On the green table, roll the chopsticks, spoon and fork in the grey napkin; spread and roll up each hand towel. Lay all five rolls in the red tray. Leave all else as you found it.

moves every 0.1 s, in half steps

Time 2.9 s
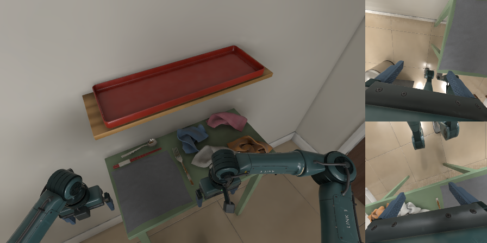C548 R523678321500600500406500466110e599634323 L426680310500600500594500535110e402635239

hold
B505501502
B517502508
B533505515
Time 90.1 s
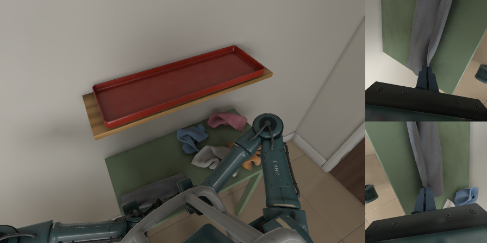C548 R494704340475582551464443574002e563630355 L451705321475582552536557427002e396635275

hold
R502504497497500498500 L501502496495500497500e502492497
R506508492492500494500e501496498 L504506491491500496500
R505510489489500495500e503496499 L505508489489500495500
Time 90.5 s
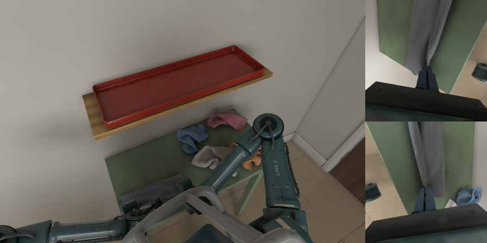C548 R495705338477584548463446576002e563630355 L452706320476585548537553424002e396634275

R505512489489500495500 L506508487489500495500
R505512489489500495500 L506508487489500495500
R504510491489500495500 L505508489489500495500
R502506494 L503504495493500495500
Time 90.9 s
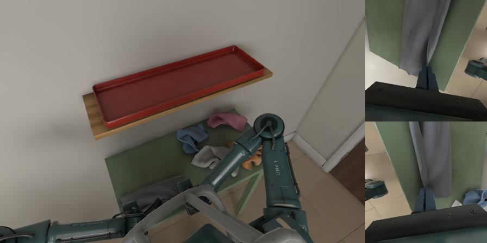C548 R496707336480589541461454580002e564631355 L453707318480589541539546420002e396635275

hold
hold
hold
R501500498491500496522 L500502500492500497522
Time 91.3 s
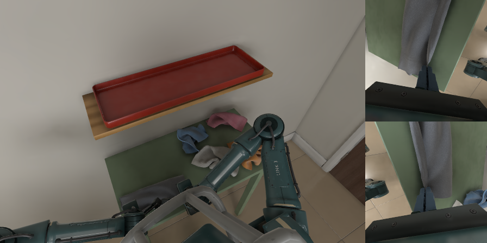C548 R496708336480589540461455580003e564631355 L453707318480589540539545420002e396635274

R501502498484500491500 L499502497486500493500
R502502501482500490500 L501502498482500490500
R500504500481500489500 L500502500481500489500
R500504500478500490500 L500504500478500490500
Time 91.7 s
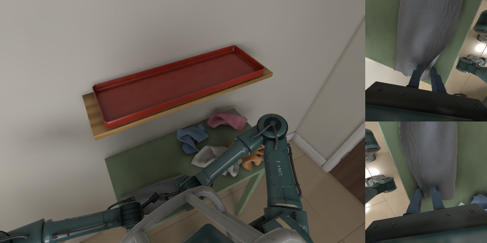C548 R496708336487595527458470586024e566631355 L453708317487595527542530414024e394635273

R500504500475500490500 L500504500476500489500
R501504498475500487500 L500504500475500487500
R501504498475500487500 L500504500475500487500
R500506500475498487500 L498504499475500487500
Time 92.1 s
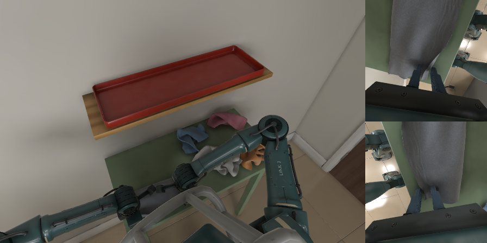C548 R496709336496600509456490589024e567633355 L453709317496600509544510411024e394636273

R500506500476500489500 L500504500476500489500
R500502500486500493500 L500502500486500493500
R500500500
hold
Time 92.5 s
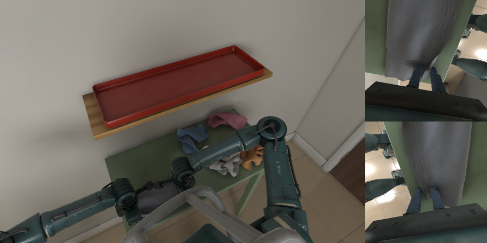C548 R496709336500600500456500590024e566635356 L453709317500600500544500410024e394638273

hold
R505502496498500499500 L499502494498500499500
R509502494 L499502487
R512502493497500498500 L500502483496500499500
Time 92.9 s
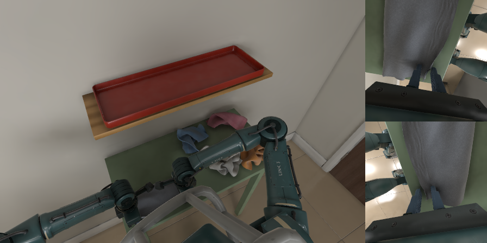C548 R497710335501600499456501590024e567635356 L453709316501600499544498410024e394638272

R513502492497500498500 L500502483496500499500
R511502488497500498500e506494499 L502502482497500498500
R509502484 L506500480
R509500484 L510500478
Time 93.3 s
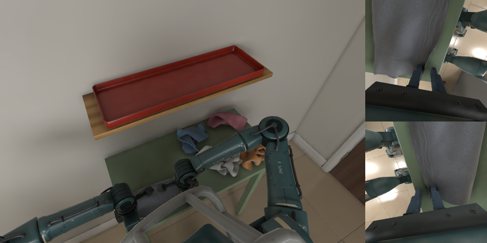C548 R499710332502600497456504590024e568634356 L454710311502600497544496410024e393639271

R509500484498500499500 L509500480e501494498
R509500484 L509500480498500499500e499492497
R509500484 L509500480
R509500484 L510500478
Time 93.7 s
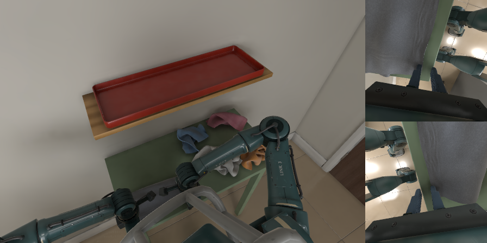C548 R501710329502600496456505590024e568634356 L456710307502600496544495410024e392638270

R506498485499500502536 L509496480500500500536
R501482491502500501500 L507482490502500501500
R497466498503500502500 L505466503503500502500
R494458501505500503500 L506458509505500503500
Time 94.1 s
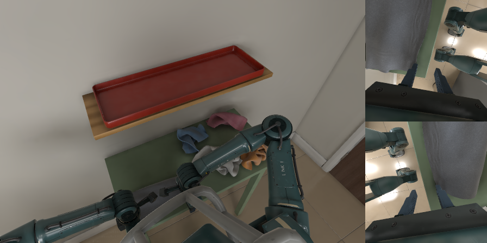C548 R501705327501600498456503590053e569632355 L458705306501600498544498410048e392636270

R492460504505500503537 L507460512506500502540
R481464516502500504500 L501466530506500499532
R470468526498500506500 L497474551505500493500
R466472532497500508500 L495478560503500492500
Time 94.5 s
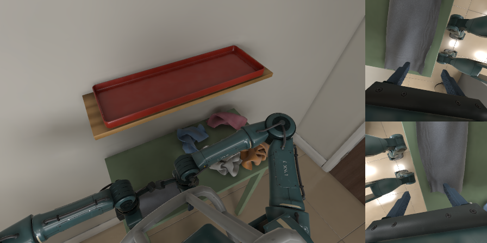C548 R497697331497600498456500590085e570629354 L458698313503600502544500410084e393633270

R467474531497500508500 L496480555503500492500e508496510
R479484520497500505500 L498488535503500495500
hold
R500500500
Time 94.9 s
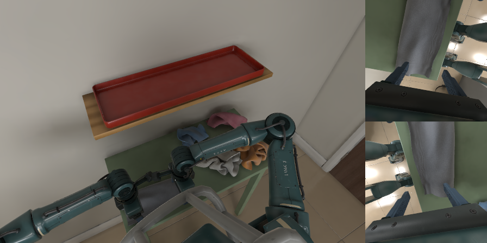C548 R493695334494600496456501590085e569629354 L457696319506600503544500410085e394633272

hold
R499500504502502501496 L499500504500500500496
R486502527501504503500 L492502529501504498500
R475506551498508503497e492506502 L486504556502508497500
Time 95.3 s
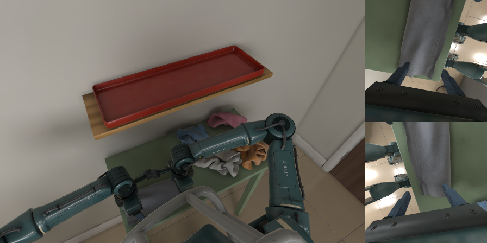C548 R491695338493600497458500591080e569629354 L456696323507600504542500409081e395633273

R468508561496510502500 L483508568502510497500
R470508557498510503500 L485508565502510497500
R478522536 L492520543
R488538514499502502500 L498534521503502499497e507512512
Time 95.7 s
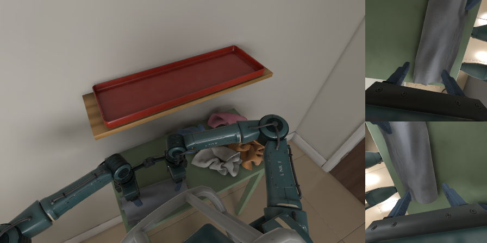C548 R486699348491599495463501593080e566632355 L454699335510599504537500407081e397637277

R492546504 L500540507
R495544504 L500538507
R496534502 L499532504500500500500
R498524499 L502524501
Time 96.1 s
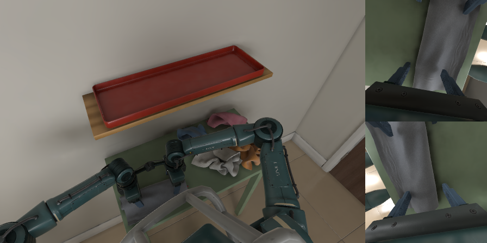C548 R485707348491599495463501593080e564636356 L454707336510599505537501407078e398640279

R501520498 L501520498
R501518498 L500518500
R500510500
hold
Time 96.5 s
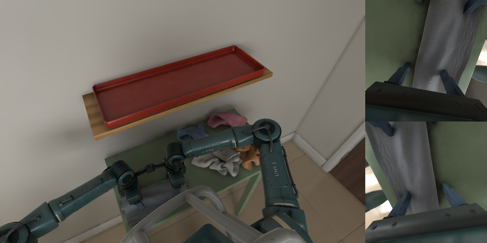C548 R485710348491599495463501593080e564638357 L454710336510599505537501407078e398642279

L500500500
hold
R500500500500500500497 L498500499500500500497
hold
R500500500500500500497
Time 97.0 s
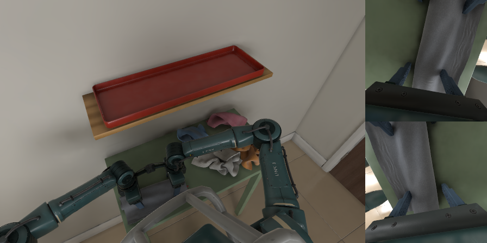C548 R485710348491599495463501593074e564638357 L454710336510599505537501407075e398642279

L500500500500500500497
R500500500500500500497
L500500500500500500497
R500500500500500500497
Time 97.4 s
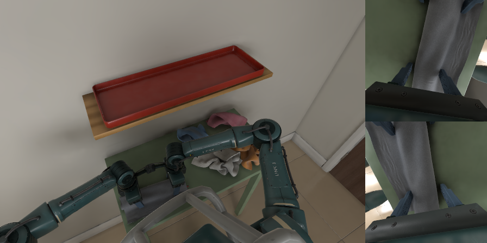C548 R485710348491599495463501593071e564638357 L454710336510599505537501407069e398642279

L500500500500500500497
R500500500500500500497
L502500501500500500497
R500500500500500500497
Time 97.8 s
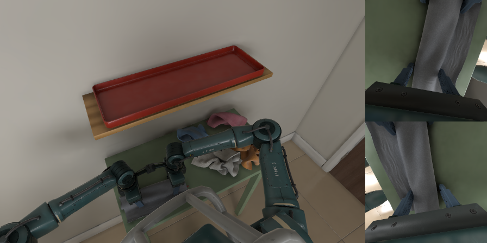C548 R485710348491599495463501593062e564638357 L454710336510599505537501407063e398642279

L500500500500500500497
R500500500500500500497
L500500500500500500497
R500500500500500500497
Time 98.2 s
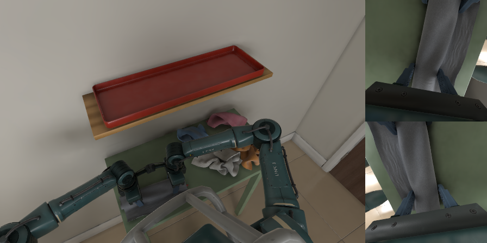C548 R485710348491599495463501593056e564638357 L454710336510599505537501407057e398642279

L500500500500500500497
R500500500500500500497
L500500500500500500497
R500500500500500500497
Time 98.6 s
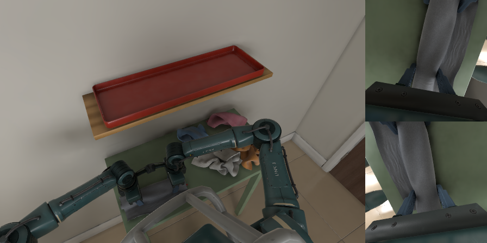C548 R485710348491599495463501593050e564638357 L454710336510599505537501407051e398642279

L500500500500500500497
R500500500500500500497
L500500500500500500497
hold
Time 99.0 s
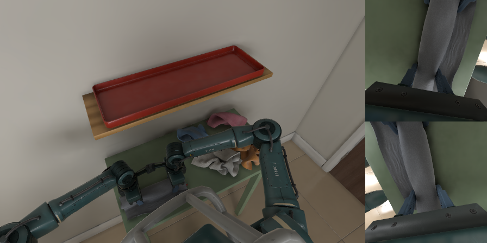C548 R485710348491599495463501593049e564638357 L454710336510599505537501407045e398642279

L500500500500500500497
hold
L500500500500500500497
hold
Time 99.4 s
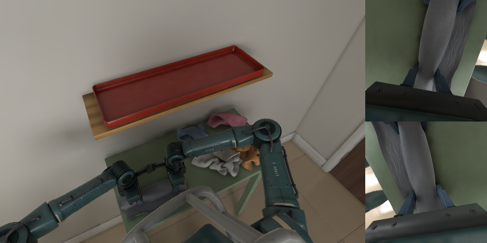C548 R485710348491599495463501593050e564638357 L454710336510599504537501407039e398642279

L499500502500500500497
hold
L500500500500500500497
hold
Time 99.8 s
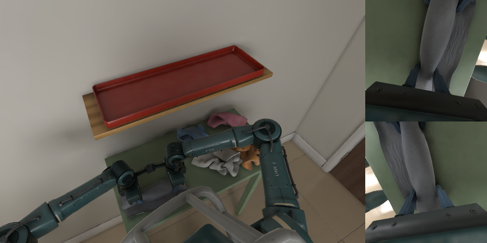C548 R485710348491599495463501593048e564638357 L454710336510599504537501407034e398642279

R500502500500500500497 L500500500500500500497
hold
L500500500500500500497
hold
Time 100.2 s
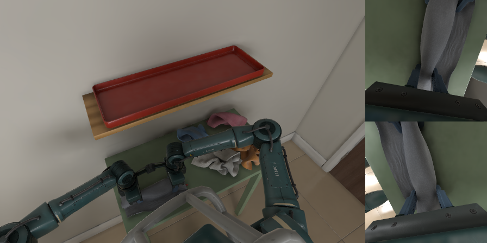C548 R485710348491599495464501593046e564638357 L454710336510599504537500407028e398642279

L500502500500500500497
hold
L500500500500500500497
hold
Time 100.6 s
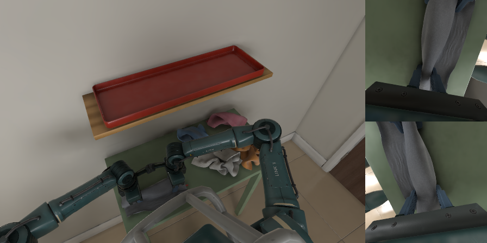C548 R485710348490599495464501593046e564638357 L454710336510599504537500407023e398642279

L499500502502500501497
hold
R499500502502498501497 L499500502500500500497
hold
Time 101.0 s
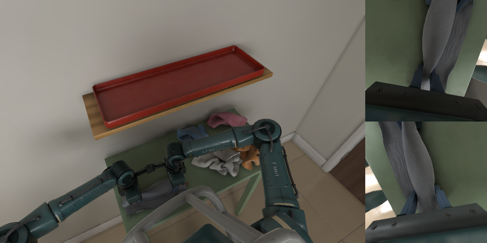C548 R485710348490599495463501593042e564638357 L454710336510599505536501407018e398642279

R500498500500500500497
hold
R500500500500500500497
hold
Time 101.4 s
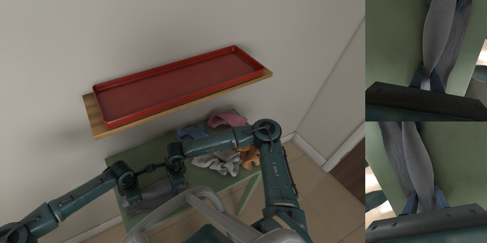C548 R485710348490599495463501593038e564638357 L454710336510599505536501407019e398642279

hold
hold
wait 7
R498488503504498501500 L499488502503496502500
R496474509508496503500 L497474505507494505500
